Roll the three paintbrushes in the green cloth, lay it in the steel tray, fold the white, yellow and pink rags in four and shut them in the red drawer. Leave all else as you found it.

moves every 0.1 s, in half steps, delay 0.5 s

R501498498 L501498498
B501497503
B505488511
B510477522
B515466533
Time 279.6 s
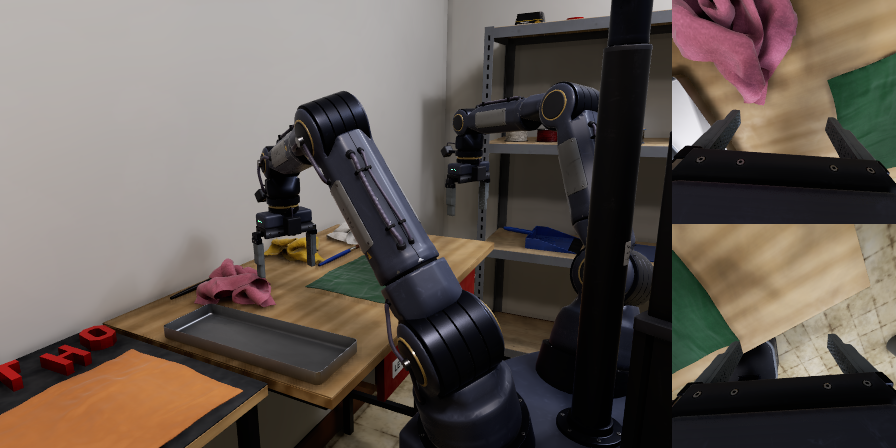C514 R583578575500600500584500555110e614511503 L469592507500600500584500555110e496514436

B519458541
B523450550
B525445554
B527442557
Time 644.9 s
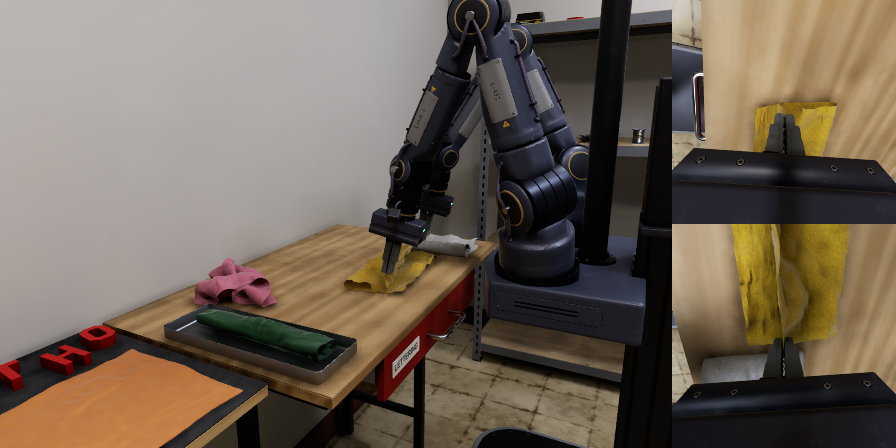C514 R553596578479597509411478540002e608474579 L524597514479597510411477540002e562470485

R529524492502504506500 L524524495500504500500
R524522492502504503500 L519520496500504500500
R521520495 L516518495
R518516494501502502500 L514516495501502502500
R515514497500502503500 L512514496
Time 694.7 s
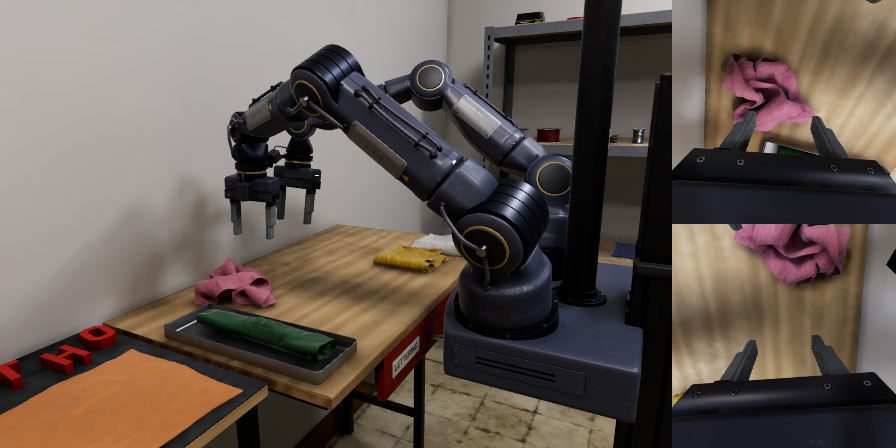C514 R471574548489599491415495552070e554496545 L452576516496600503593504464070e496496451

R546494496499502498497 L525538479499500498494
R546494496498502497500 L521538485
R545496497496500498497 L518536487500500500494
R546496499497500500500 L513536491
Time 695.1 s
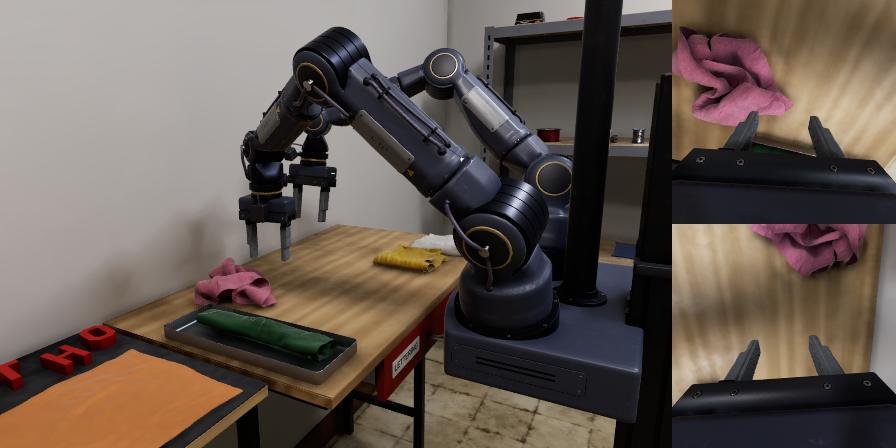C514 R481573547489599489415497553063e562490547 L461585505498600501593502464064e497492443

R543494498497502500500 L510534493500500500494
R526496498 L505520496
L503506498500500500494
hold
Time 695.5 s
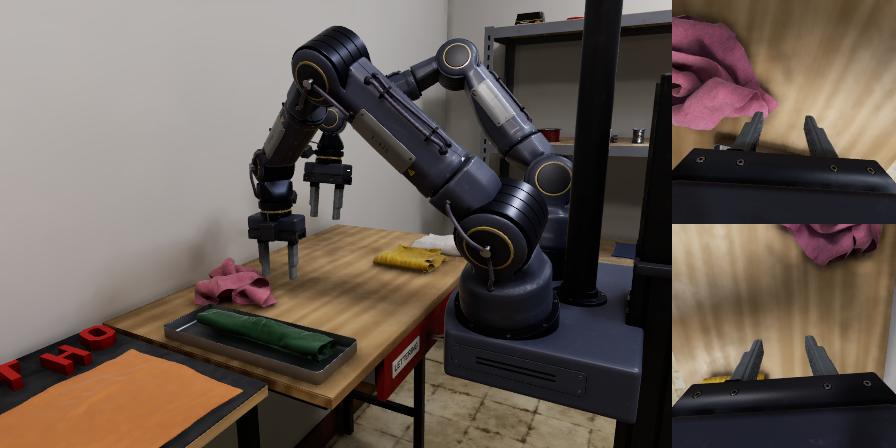C514 R491572547490599487416499554054e569485548 L466594500500600500593500464052e497492442

L502498499500500500494
hold
L502498499500500500496
L498508501
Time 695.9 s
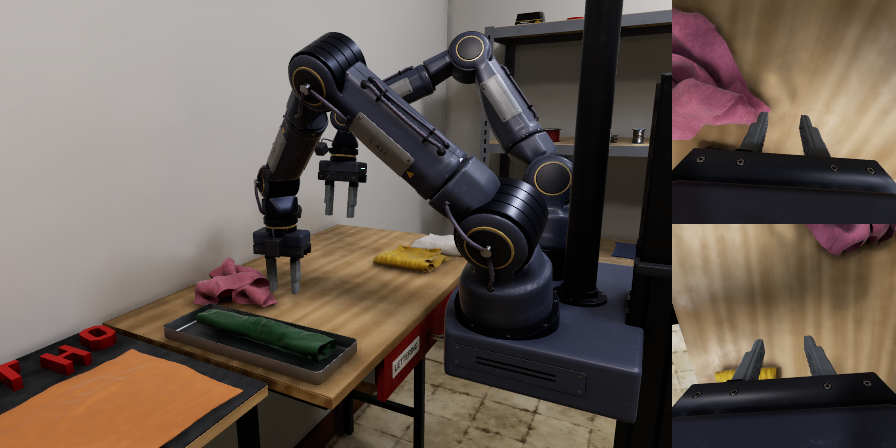C514 R499572547490598485416500555051e576482549 L468601499500600500593500464035e495494443

L494518505500502500500
L491524504500504500500
L491524504500506500500
L489518505
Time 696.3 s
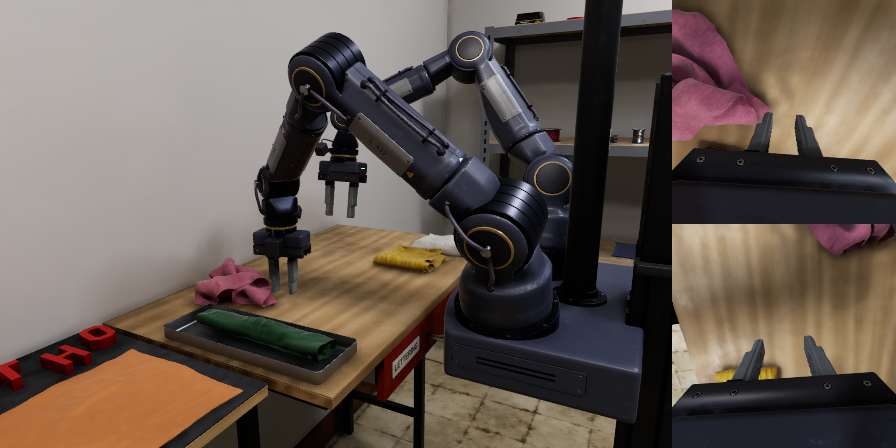C514 R499572547491598485416500555051e576482549 L468601499500600500593500464028e495494443

L488510507
L488504507
L488502507
L489506505
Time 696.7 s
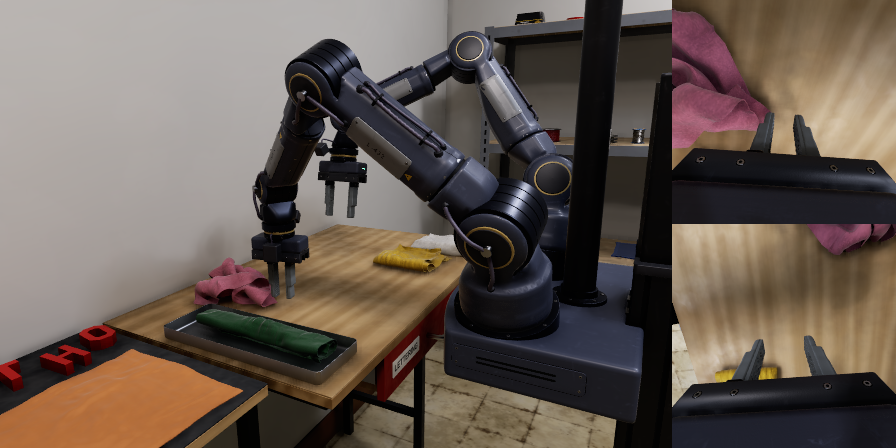C514 R499572547491598485416500555051e576482549 L467604500500600500593500462024e494496445

L496512501
L500508500
hold
hold
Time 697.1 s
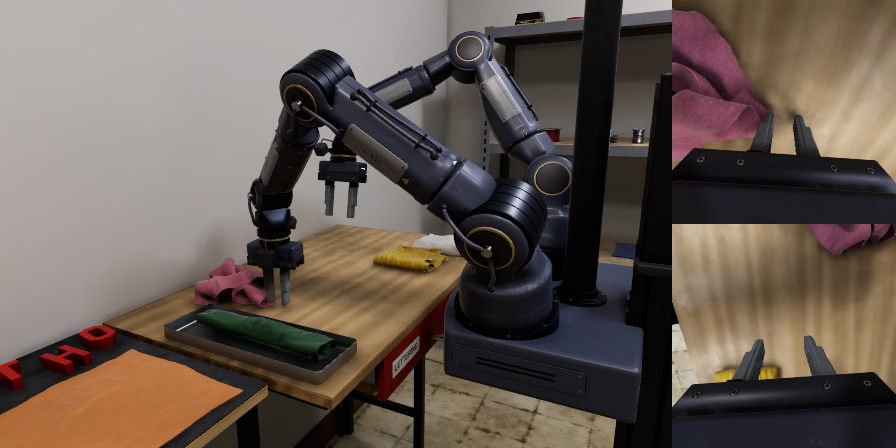C514 R499572547491598485416500555051e576482549 L464607501500600500592500461024e492499447

L502504499500500500495
hold
R502498499
hold
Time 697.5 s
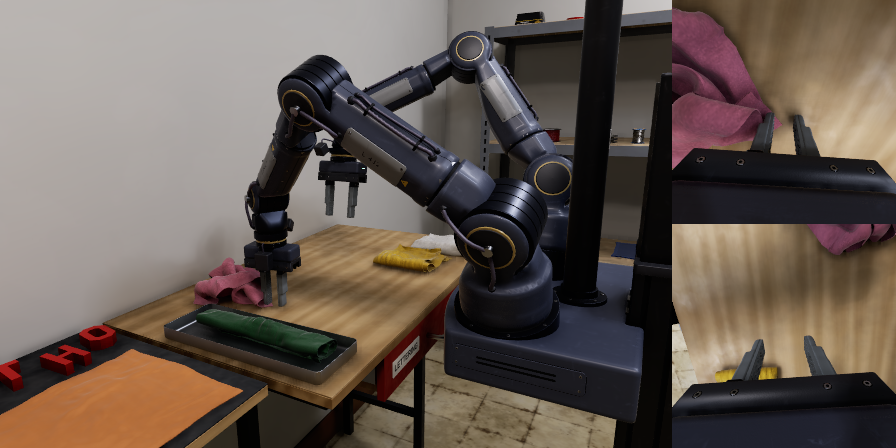C514 R499572547491598485416500555051e576482549 L462609502500600500592500461024e491501447

L503502498500500500495
hold
hold
L503502498499500498495
hold
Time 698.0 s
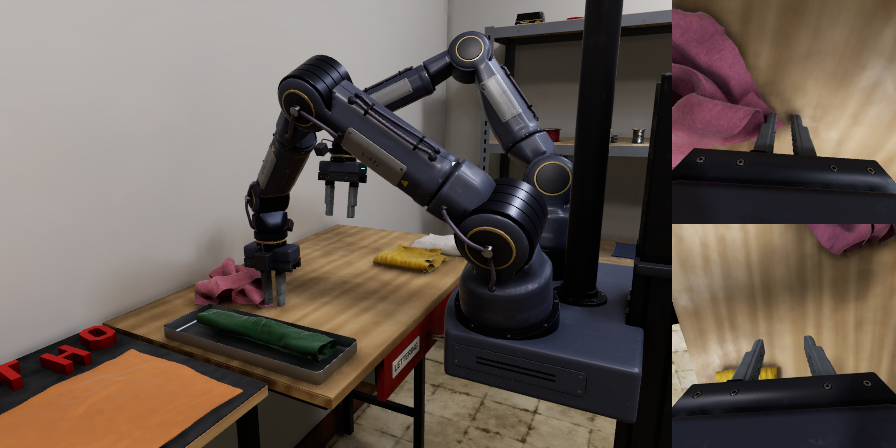C514 R499572547491598485416500555051e576482549 L462609502500600500592500461019e491501448

L503502498500500500497
hold
hold
L503502498499500498500
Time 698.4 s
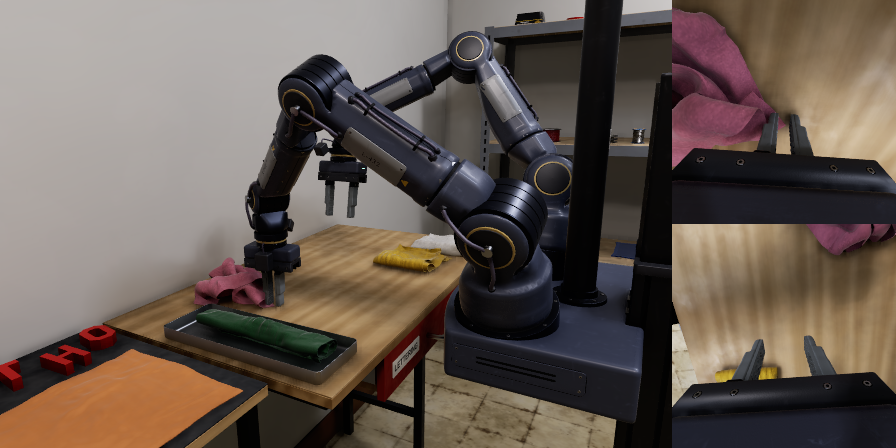C514 R499572547491598485416500555051e576482549 L462609502499600500592501461009e491501447

hold
hold
hold
hold
hold
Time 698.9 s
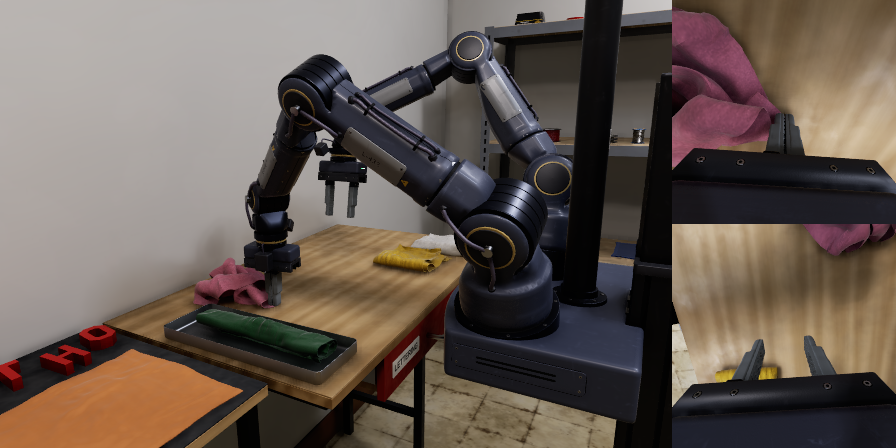C514 R499572547491598485416500555051e576482549 L462609502499600501592501461001e491501447

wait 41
L503496498502500503523
L502492499504500505500
L498492501
L492494503501500502500
L492498503
L492500503
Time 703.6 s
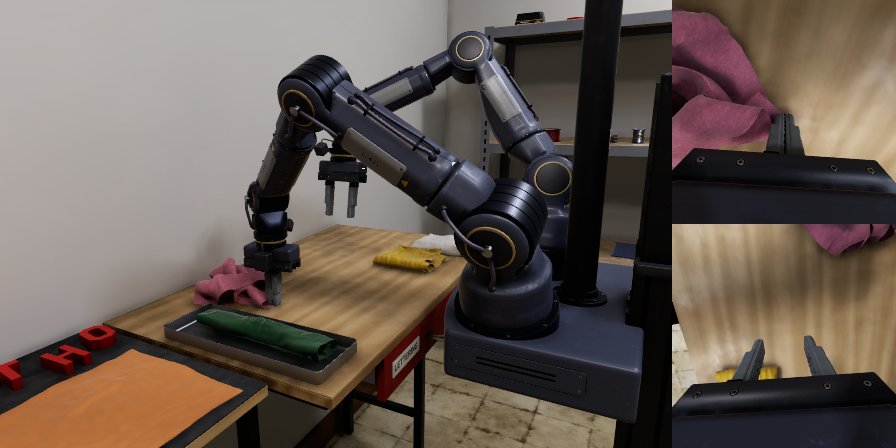C514 R499572547491598485416500555051e576482549 L462609502499600501592501461000e491501447

L497506502
L500510500
hold
L502504499500500500497
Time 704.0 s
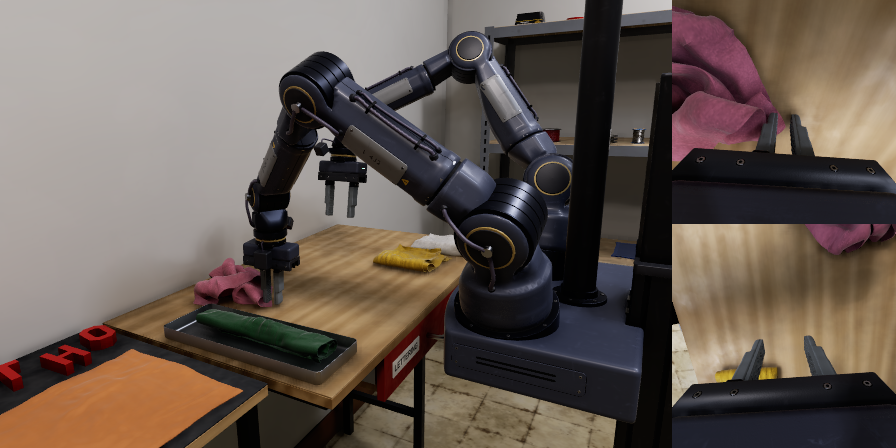C514 R499572547491598485416500555051e576482549 L461607502497600502592504461023e491500447

hold
L502504499500500500494
hold
hold
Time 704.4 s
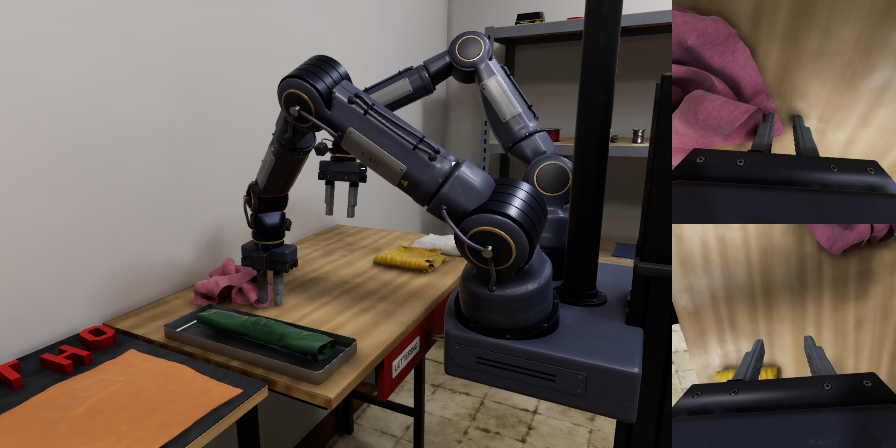C514 R499572547491598485416500555051e576482549 L460609503497600502592504461024e491501447

hold
L503504498499500498496
hold
L505504496499500498495
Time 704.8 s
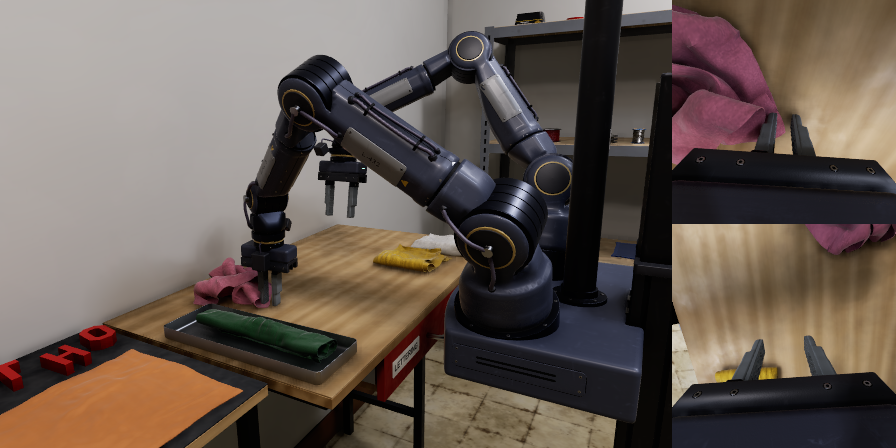C514 R499572547491598485416500555051e576482549 L460609503496600503592504461018e491501447

hold
L505504496499500498497
hold
hold
hold
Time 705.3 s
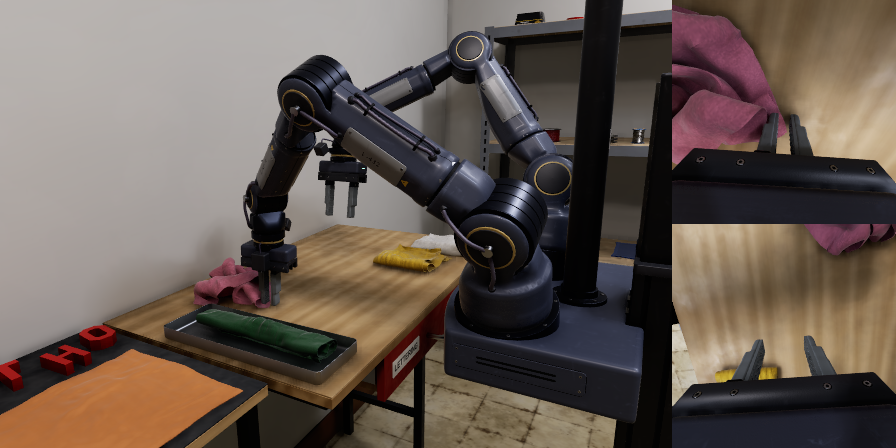C514 R499572547491598485416500555051e576482549 L459608503497600503592504461014e491501447

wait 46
L505490496498500501510
L508478497498500501517
L509470499500500500500
L512472499499500498523
L513476498
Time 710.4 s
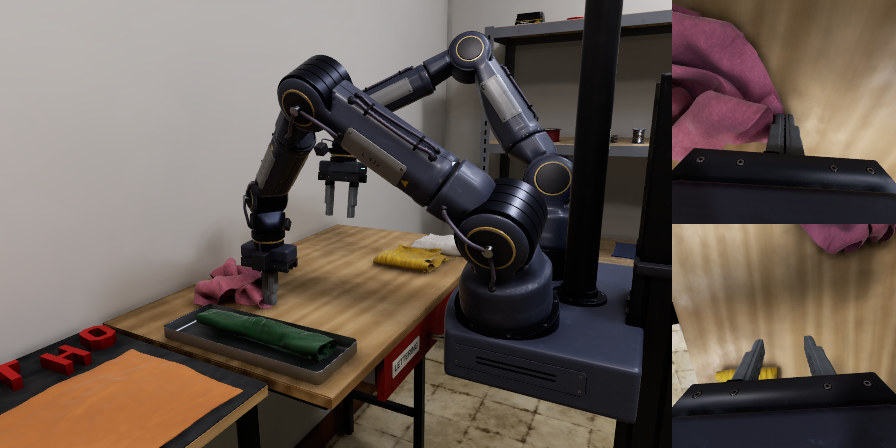C514 R499572547491598485416500555051e576482549 L460608503497600503592504461000e491501447

L514478499500500500507
L516482498
L516484498
hold
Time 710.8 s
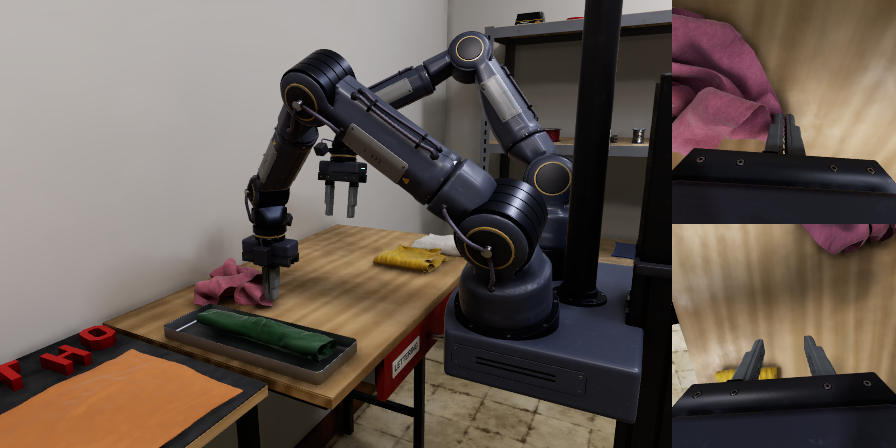C514 R499572547491598485416500555051e576482549 L461605503496600502592504461009e492498446

hold
hold
L502498499
L502500499501500502503
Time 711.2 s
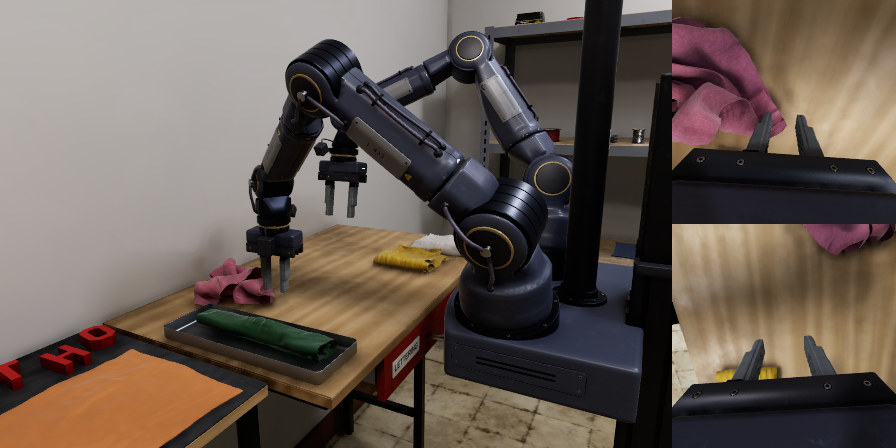C514 R499572547491598485416500555051e576482549 L463600503497600502592504461030e494495445

L499508496504504509500
L499516491509506516506
L499518491511506519500
L497518492511506519500
L493516498507504512500
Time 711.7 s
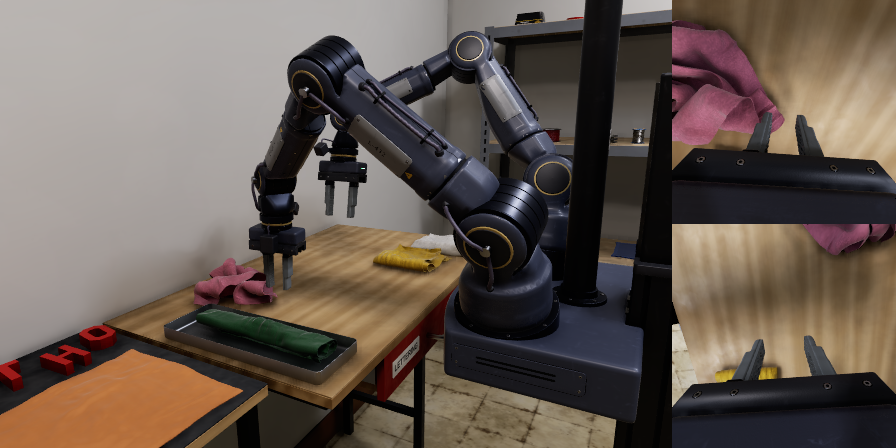C514 R499572547491598485416500555051e576482549 L465599503497600502592504461030e495494445

L491514501
L492512503
L498510501
L500508500
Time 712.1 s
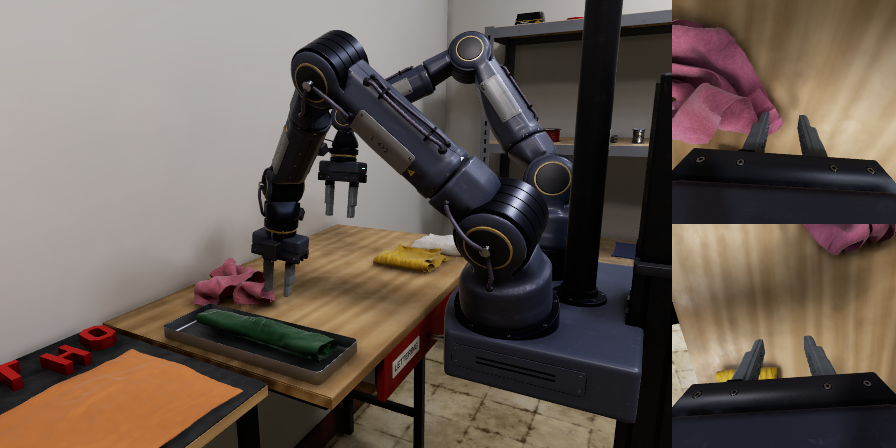C514 R499572547491598485416500555051e576482549 L464602501487599508590515458036e497492444

L500508500500500500493
L498506501
L498502501
L497502502
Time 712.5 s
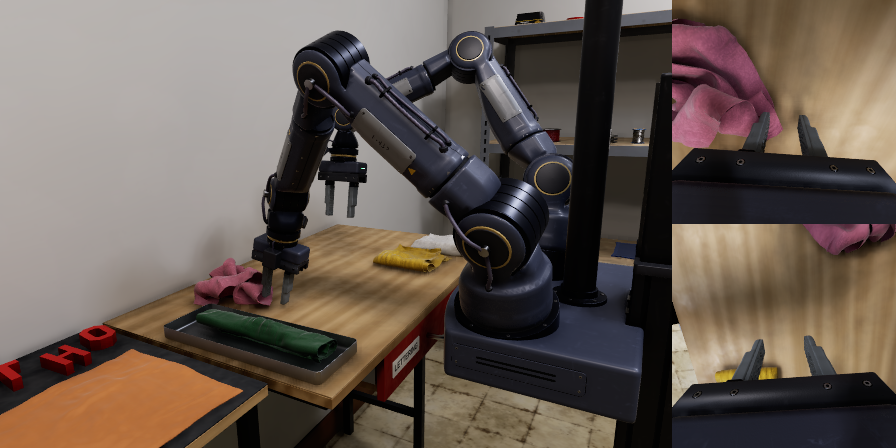C514 R499572547491598485416500555051e576482549 L462606502482598511588521457036e497493445

L497502502500500500493
L497502502
L497502502501500502493
hold
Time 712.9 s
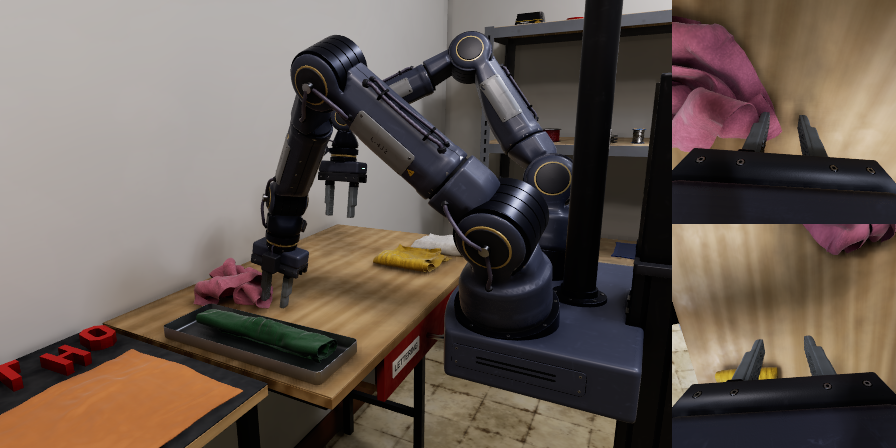C514 R499572547491598485416500555051e576482549 L462608502482598511588521457036e496494446

L498502501500500500493
hold
L500500500500500500497
hold
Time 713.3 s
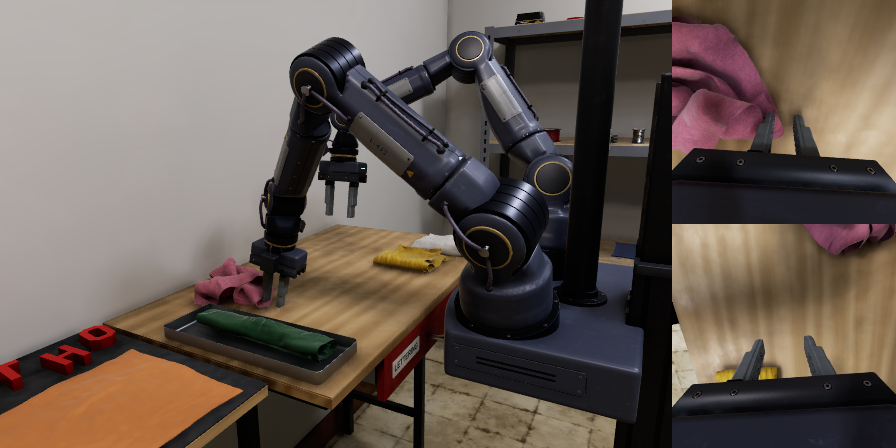C514 R499572547491598485416500555051e576482549 L461608502483598510588520457024e495495447

L502500499501500502497
hold
L502498499
hold
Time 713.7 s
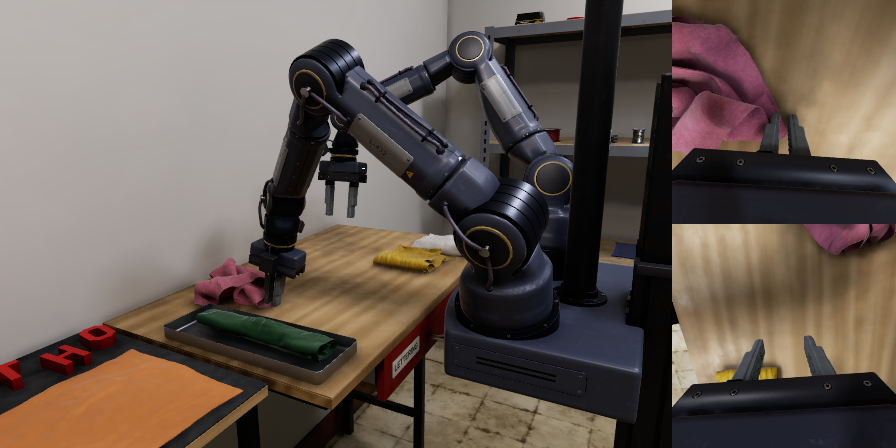C514 R499572547491598485416500555051e576482549 L460608503482598510588520457010e495495447

hold
L503488498500496497507
L508478497501492494510
L508476497501490494500
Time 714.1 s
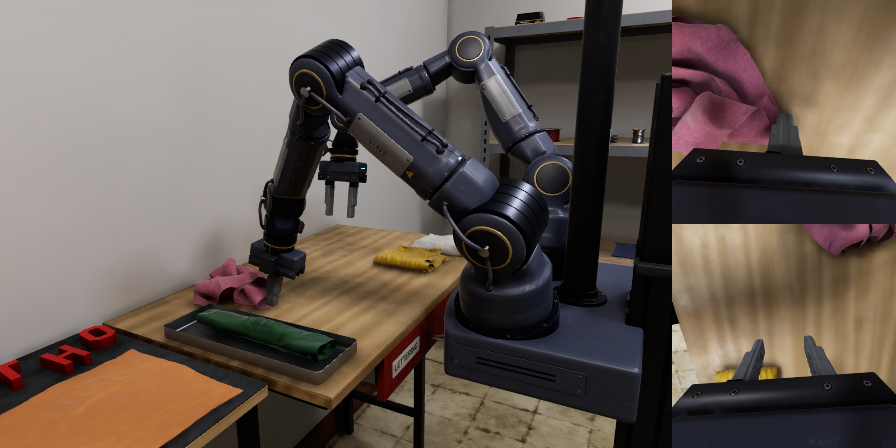C514 R499572547491598485416500555051e576482549 L460609503482598511588521457000e495495447

L508478494499486496513
L506480495499480496500
L509482496500472493506
L508482494500468493500
L508482494501468494506
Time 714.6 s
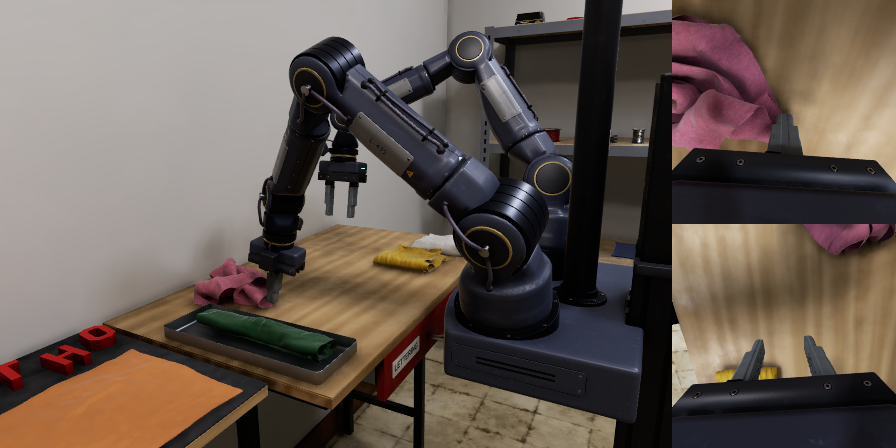C514 R499572547491598485416500555051e576482549 L461606502483598511590519460003e496494446

L508482494501468494500
L508482494500468493506
L506486495500468493500
L505488496502468493506
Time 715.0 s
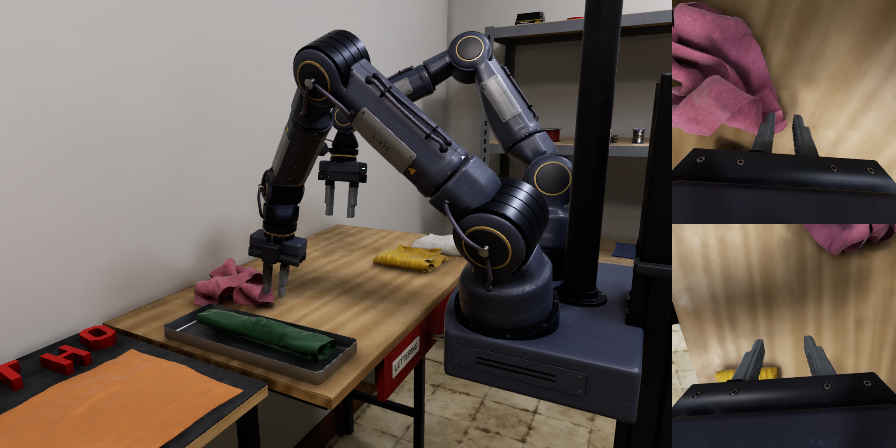C514 R499572547491598485416500555051e576482549 L462602502486599508595515474022e497492445

L504492495502468493500
L502494496501470494500
L503496498499470496500
L502498499499470496505
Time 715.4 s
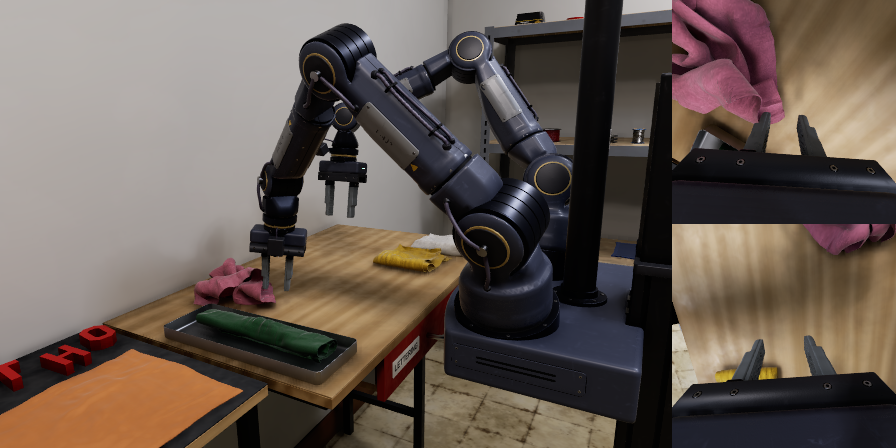C514 R499572547491598485416500555051e576482549 L464599500490599505599511498034e500490445

L502498499500470497500
L502500499499470498500
L502500499499470498500
L503500500500472497505e496506505
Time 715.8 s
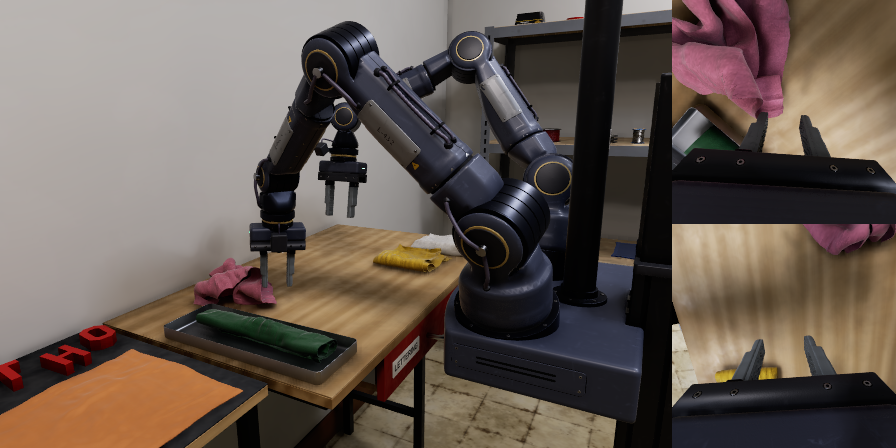C514 R499572547491598485416500555051e576482549 L464597500493600504597506522040e500489445

L503500500500472497500
L500500500500470497503
L500500500500470497500
L499502498499472498500
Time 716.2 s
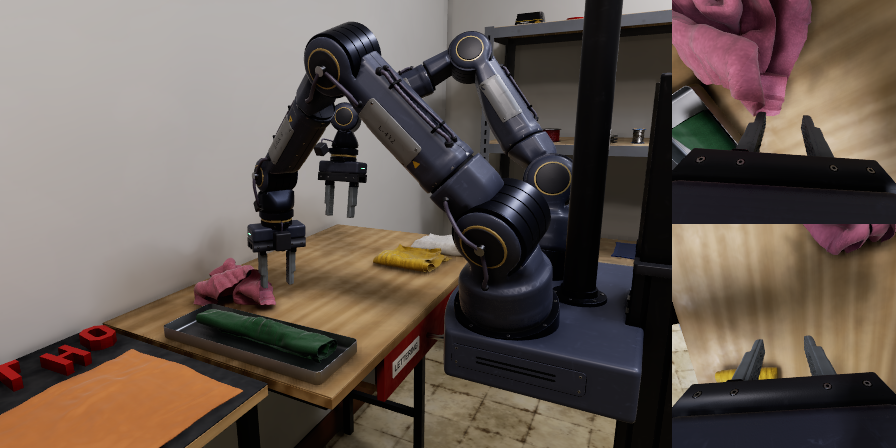C514 R499572547491598485416500555051e576482549 L464597500495600502590503544045e501489447

L500502500499472498500
L500504500500470497505
L500504500500470497500
L498504501500474497500
